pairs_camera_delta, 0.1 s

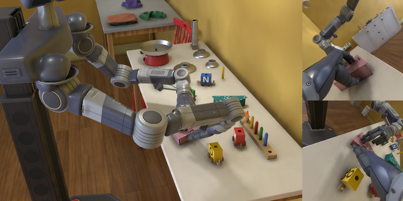R 215 187 1333, 11 90 42, -52 -31 79, 30, tips 56 104 75, 27 144 96, 5 154 101, -17 145 97, -40 123 85. L 129 108 1454, 5 100 0, 3 0 100, 54, tips 15 -12 125, 24 -81 125, 6 -82 126, -10 -41 66, -22 -39 60. Base. Camera 876, -6 -86 -50

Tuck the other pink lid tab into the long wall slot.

R: position x=+7 y=-2 z=-13 grip=-1 thumb thumb_x=+0 thumb_y=+0 thumb_z=+1 index index_x=+0 index_y=-1 index_z=+0 middle middle_x=+0 middle_y=-1 middle_z=+1 | L: position x=+0 y=+3 z=+1 rotation rx=+0.2 ry=+0.0 rz=+0.1 grip=-1 thumb thumb_x=+0 thumb_y=+0 thumb_z=+0 index index_x=+0 index_y=+1 index_z=+1 middle middle_x=+0 middle_y=+3 middle_z=-1 ring ring_x=+0 ring_y=+0 ring_z=+0 little little_x=+0 little_y=+0 little_z=+0 | base forward=+0 left=+0 turn_left=+0.0
